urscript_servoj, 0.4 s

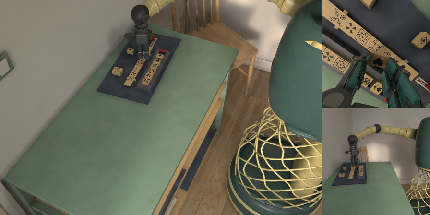R joints 100 26 74 88 99 78 38, 819 -30 89, 1 0 -100, 37 -93 0, 34. Torso joints 574. Camera 231 1181 1272, 25 -59 -77, -94 -35 -3
servoj([1.7376, 0.4539, 1.2859, 1.5337, 1.7237, 1.3670, 0.6666])
rq_move(178)
set_torso([0.574])

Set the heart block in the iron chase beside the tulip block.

servoj([1.7411, 0.5772, 1.2925, 1.6662, 1.6934, 1.3811, 0.0455])
rq_move(197)
